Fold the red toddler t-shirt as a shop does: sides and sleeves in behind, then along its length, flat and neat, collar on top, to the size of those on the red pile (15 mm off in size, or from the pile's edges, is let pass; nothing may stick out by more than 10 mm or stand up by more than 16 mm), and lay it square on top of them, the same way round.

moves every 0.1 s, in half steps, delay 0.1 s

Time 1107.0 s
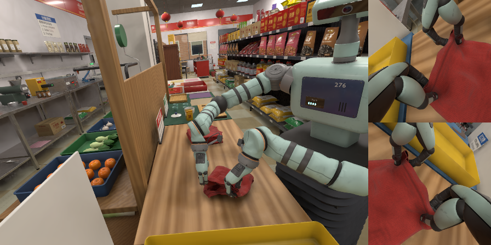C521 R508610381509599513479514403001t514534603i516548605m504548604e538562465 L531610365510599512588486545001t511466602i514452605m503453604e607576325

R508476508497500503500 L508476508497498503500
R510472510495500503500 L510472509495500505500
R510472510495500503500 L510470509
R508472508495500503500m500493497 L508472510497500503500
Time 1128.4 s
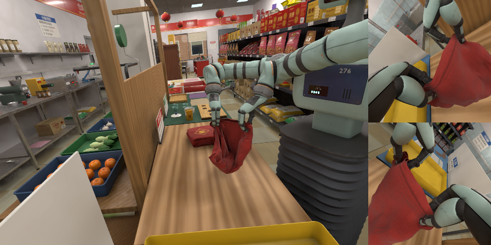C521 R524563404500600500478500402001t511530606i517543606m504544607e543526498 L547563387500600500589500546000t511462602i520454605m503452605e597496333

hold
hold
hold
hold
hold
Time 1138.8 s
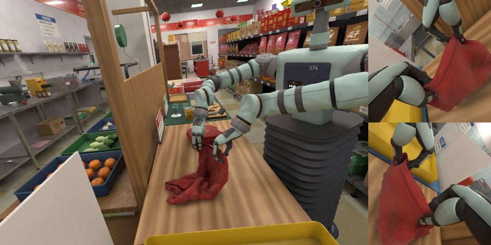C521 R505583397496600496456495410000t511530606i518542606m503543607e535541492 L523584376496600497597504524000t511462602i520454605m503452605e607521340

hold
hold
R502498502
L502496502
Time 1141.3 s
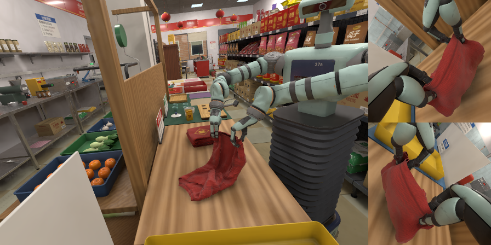C521 R524584418496600497456495410000t512530606i519542606m505543607e554540512 L543584396496600497597505524000t511462602i520454605m503452605e626520361

R503496503
R508498508 L508498508
R512504511 L512502511
R513510513500498500500 L515510514500498502500
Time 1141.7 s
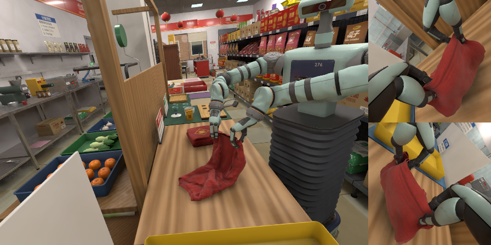C521 R525584419496600497456495410000t512530606i519542606m505543607e554541513 L543584397496600497597505524000t511462602i520454605m503452605e626520361

R515514516500496502500 L516514518500496502500
R516516518498496502500 L520516521
R518518521 L523518524498498500500
R520520521500498500500 L523520524498496500500
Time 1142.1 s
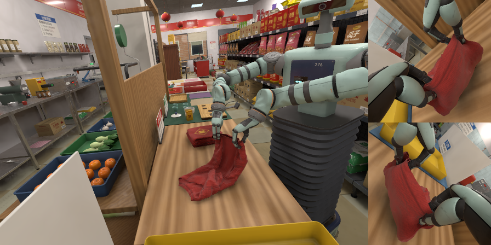C521 R528588422495600496458494409000t512530606i519542606m505543607e555544518 L547588401495600496596506526000t511462602i520454605m503452605e626523361

R520520521500496500500 L523520524
R520520521 L522522521500498500500
R520522521500498500500 L522522521500498502500
R520522519500496500500 L522522521500496500500
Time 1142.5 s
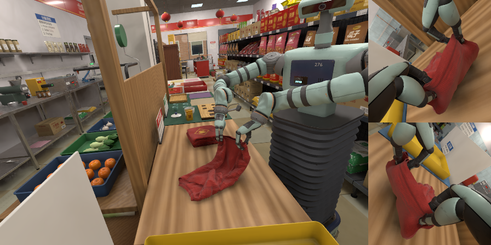C521 R531593427495600496460494409000t512530606i519542606m505543607e556547523 L551593405495600495596506528000t511462602i520454605m503452605e625526363

R520522519 L522520521
R518522519500498500500 L522522521500498500500
R518522519500498500500 L522524521502498500500
R518522519500496500500 L520524519502498500500
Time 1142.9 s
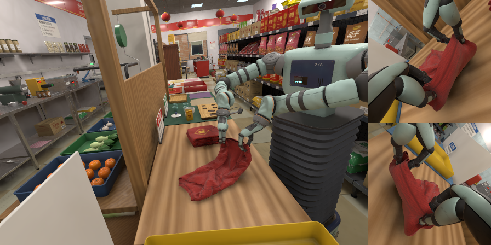C521 R535599431495600495462494408000t512530606i519542606m505543607e557550527 L556599410495600495595506530000t511462602i520454605m503452605e624531364

R518524519 L520524519500498500500e493514511
R520524519500498498500 L520524519500498500500
R518524519502498498500 L520522521500498498500
R517522516502498498500 L519522517500498498500
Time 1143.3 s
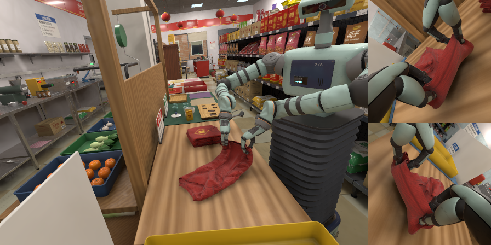C521 R539604435496600495464494407000t512530606i519542606m505543607e559553531 L559604414496600496595506532000t511462602i520454605m503452605e623534366

R515520514 L517520514
R512514509500498500500 L514516511502498500500
R509510506 L510508509
R505504503 L507502504
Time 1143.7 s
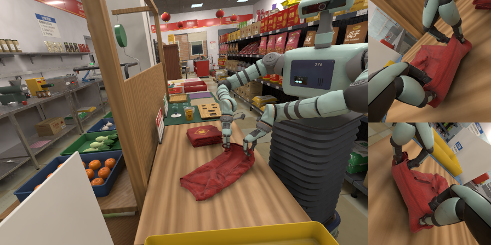C521 R541609437496600496465495407000t512530606i519542606m505543607e560555533 L562609417496600496594505533000t511462602i520454605m503452605e622538368

L504500501
L502498500
hold
hold
hold
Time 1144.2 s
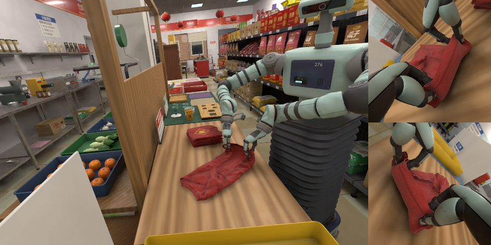C521 R542610438496600496465495406000t512530606i519542606m505543607e560555533 L563609418496600496594505533000t511462602i520454605m503452605e622538368

R507498506500502500500 L503498503500502500500
R510498510500506500500 L505500505500506500500
R513502515500508500500 L508502510500508500500
R516504520500510502500 L509504512498510502500
R519506523497512503500 L512506517497510503500
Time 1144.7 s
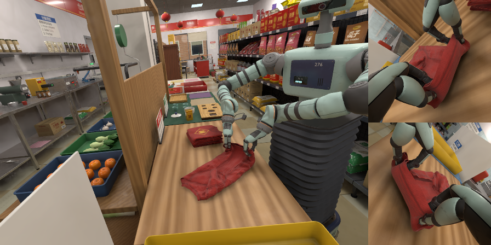C521 R544610441496600496460495409000t512530606i519542606m505543607e562557537 L564610420496600496596505528000t511462602i520454605m503452605e622539368

R521508523497510503500 L514508518497510503500
R521510523497508503500 L514510518497510503500
R522512521497506503500 L514512518497508505500
R522514521495504505500 L519514517494504507500
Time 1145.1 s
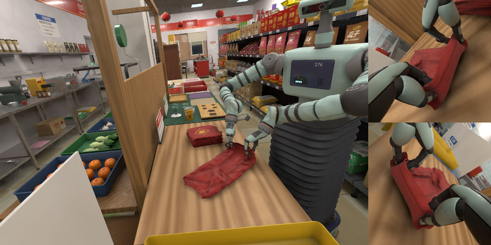C521 R547613445493600494454492412000t512530606i519542606m505543607e566561542 L566613423493600494597508521000t511462602i520454605m503452605e622542369

R522516519494502509500 L521516517492502508500e494518515
R521516517491500512500 L519516515491500510500
R519514515491500512500 L519514515491500512500
R516512512491500510500 L518510512491500510500
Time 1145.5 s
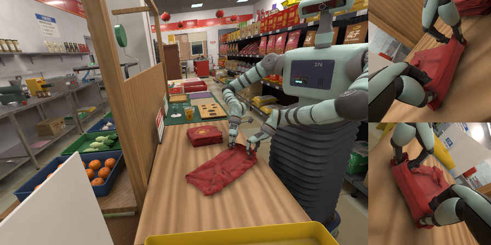C521 R551617449486598489454483413000t512530606i519542606m506543607e572567548 L569617427486598488597516520000t511462602i520454605m503452605e622547373

R513508507494500509500 L512506509494500509500
L507504504
hold
L502498498
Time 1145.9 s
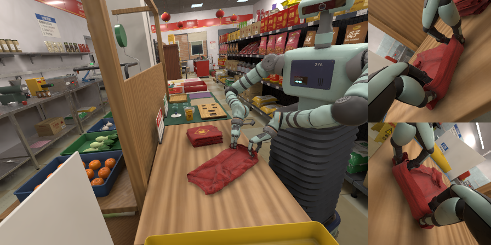C521 R553618450481597485455478414000t512530606i519543606m505543607e575569550 L571618428481597485596521519000t511462602i520454605m503452605e622550374

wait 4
R502498498
hold
hold
R503500503498498502500t502520493m498492495 L504498501i497516493
R507500504t502514496i498494498m498496497 L508500502t504488495i497510496m500505498
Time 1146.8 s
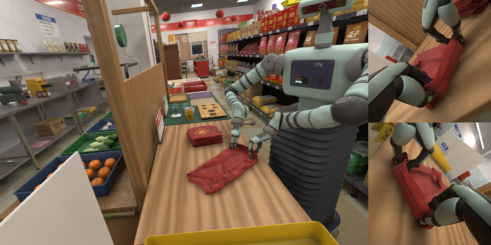C521 R553619450481597485455478413000t511530606i519543606m505543607e575569550 L571619428481597485596521519000t510462602i518454605m503452605e622550374

R507500506500500498500t502502498i499505500m499505498 L507500504t503503500i499500499m500498499
R507498506503500497500t502494498i499513500m500511498 L507498504500498498500t504513502i501492500m501494500
R507498504503500497500t502492498i499515500m501512499 L507496504503498497500t503515502i500491500m501493500
R507498504503500497500t501491499i499514499m500509500 L507496504503500497500t502514502i500492500m500493501
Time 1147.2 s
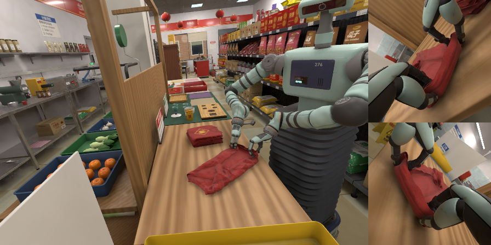C521 R554619452483597486455479413013t513527604i518552606m503552605e575569551 L572619429483597486596520520012t512472604i517447605m504447605e622551374

R507496504505500495500t500495500i500504499m500504500 L507498504505500495500t501506501
R509496504506500493500t500499500i500499499 L509498504506500493500t500501500i500499500m500499500
R511496505506500493500i500497499m500499500 L511496507506500493500i500501500m500501500
R513496507506500493500i500498500 L512496509506500493500t500497500i500499500m500501500
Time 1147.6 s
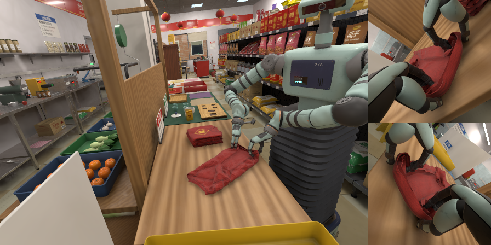C521 R556619453487599489454485412021t513523604i518556605m503556605e574567551 L574619430487599489597515521021t513478604i518444605m503443605e623550374

R514496509506500493500 L514496509506500493500t500492498i500503499m500502499e496492499
R516496512506500493500t500503500i500498500 L518496510506500493500t501487497i500506499m500504499
R518496512506500493500t500508498i500495498m500498499 L518496510506500493500t501486496i500509498
R518492512506500493500t501511497i500494498m500497499 L516492512506500493500t501491497i500506498m500503499
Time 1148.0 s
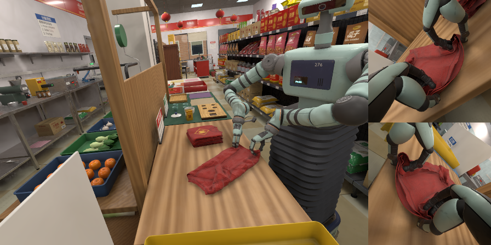C521 R559619455493600493453491412016t513526604i518554605m503555605e573565552 L577619433493600494597509521006t513466602i518449604m503447604e622550373

R514486509506500493500t500506498i500497499 L514486509506500493500t500497500i500503500
R511478507506500493500t500501500i500500501m500499500e484476498 L513478507506500493500t500502501i500500501m500501500
R507470504506500493500t499497502i500502501 L507470504506500493500t500504502i500499501m500500501
R504464501506500493500 L504464501506500493500
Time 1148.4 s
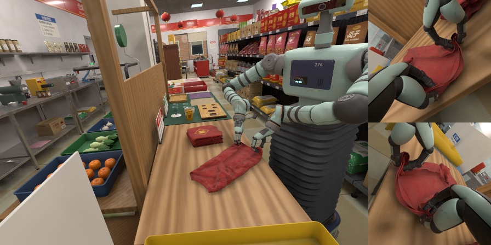C521 R561615457498600498453497412010t513530603i518552605m503553604e570561552 L579615435498600498598503521005t514467602i518449605m503448604e622547372

R502462498t500498501 L502462500t499503501
R500464498502500498500 L500464498
R500476498t500495501i500503501m500502501 L500476498t499502501e495480497
Li500499500
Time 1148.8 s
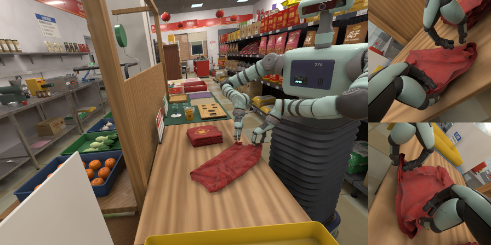C521 R561608457500600500453500412013t513528604i518553605m503553605e568557552 L579608435500600499598501521009t513470604i518449605m503448605e621542371

Ri500502500 Lt500506501i500497500m500498500
Rt500498500m500501500 Lt500506500i500496500m500497500
hold
Lt500503500
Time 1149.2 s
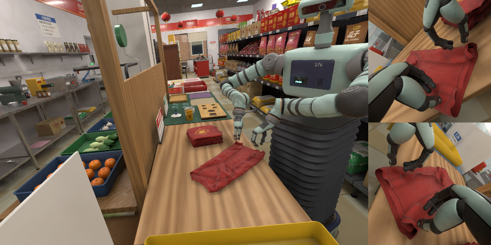C521 R561608457500600500453500412019t513524605i518555605m503555605e568557552 L579608435500600499598501521017t513475604i518445605m503445605e621542371

hold
hold
B507504499
B519511496
B532518493
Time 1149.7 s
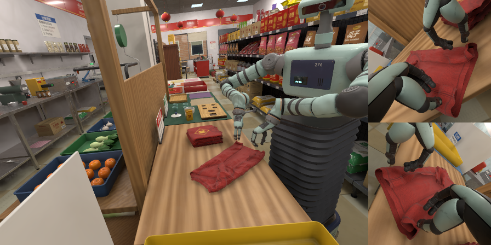C521 R560608456500600499453499412019t513524605i518555605m503555605e566557548 L579608434499600499598501521019t513477604i518445605m503445605e618542367

L495502487502500498500 B542524492
B548528491
B549529491
B546527491
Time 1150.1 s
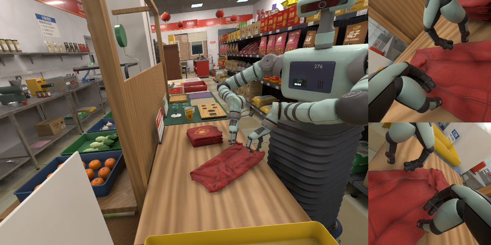C521 R547609439500600500451500413019t513524605i518555605m503555605e555557532 L565608416500600500598500518019t513477604i518445605m503445605e603542349

B540523492
B530517494
B517510497
hold
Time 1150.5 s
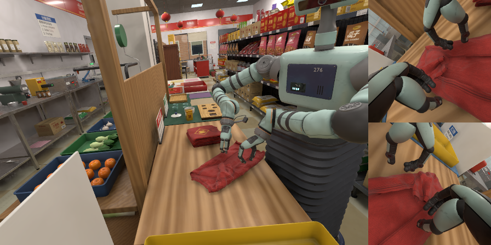C521 R537609426500600500449500414019t513524605i518555605m503555605e548557521 L554608403500600500599500516019t513477604i518445605m503445605e592542338

hold
hold
hold
hold
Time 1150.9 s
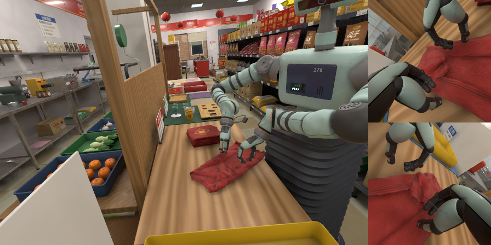C521 R538608428500600499449499414019t513524605i518555605m503555605e548557521 L554608404500600499599501516019t513477604i518445605m503445605e592542338

hold
hold
hold
hold
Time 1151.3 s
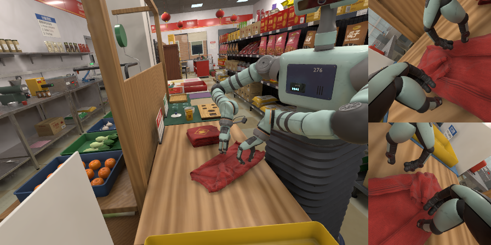C521 R537608427500600500449500414019t513524605i518555605m503555605e548557521 L553608403500600500599500516019t513477604i518445605m503445605e592542338

R504496501
R501498496t500506500i500496500m500495500 L501498496
R496498489500496500500 L496496491
R494498482500494500500t500506500i500496500m500495500 L493494484500502500500
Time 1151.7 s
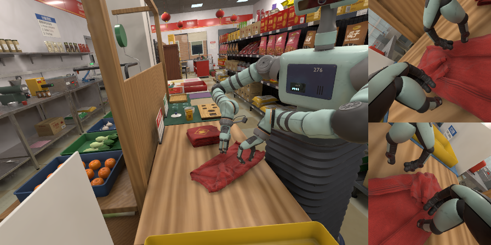C521 R537608427500600500449500414015t513526605i518553605m503553605e547557520 L554608403500600499599500516019t513477604i518445605m503445605e593542337

R491498475500492500500t500505500i500496500m500495500 L493494478500504500500
R488500471500490500500t500505500i500496500m500495500 L490494473500504500500
R486500470500488500500t500505500i500495500m500495500 L485492468500506500500
R486502470500488500500t500505500i500495500m500495500 L483492467502506500500
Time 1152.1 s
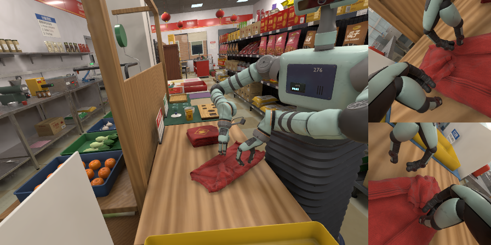C521 R534609421500600500455500411003t513532605i518549605m503547605e545557515 L551607398500600499599500514019t513477604i518445605m503445605e595539333

R486502470500488500500i500495500m500496500 L482494469502506500500
R488502471500488502500m500499500 L482496469500506500500
R489504475500486502500t501508497i499495498m500497499 L480496469500508502500
R489504475500486500500t501515494i499491496m500495497 L478496470500508502500
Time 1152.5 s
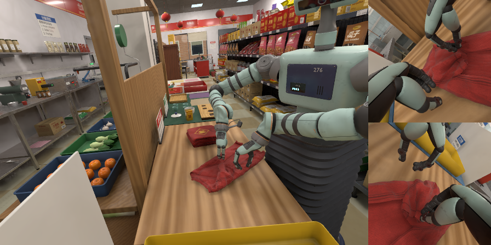C521 R530610415500600500464500407000t513535605i518544606m503543606e542557509 L546607391500600500600500509019t513477604i518445605m503445605e598537328

R489504475500488500500t502519492i499489495m501493497 L478496470500508500500
R490508479500488500500t501511496i499493497m501496498 L478496472500508500500
R493512486500492500500t501503499i500498499m500499500 L477496474500506500500e504486493
R498514491500496500500t501502499m499500500 L477496476e501486496
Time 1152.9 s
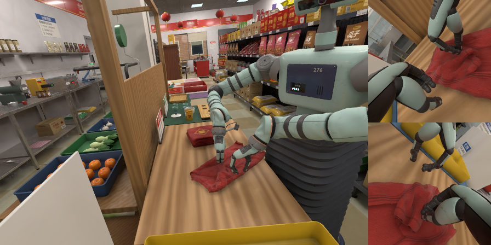C521 R528613410500600500473500404000t512538604i518544605m504541605e541557504 L541607385500600500600500502019t513477604i518445605m503445605e600534325

R501520496t500502499i500498499 L480498479
R500522500t501511495i499492497m500497498 L485498484
R502520500t502521490i498486494m501494496 L488498489
R502514500t504526487i498482492m501492496 L491496494
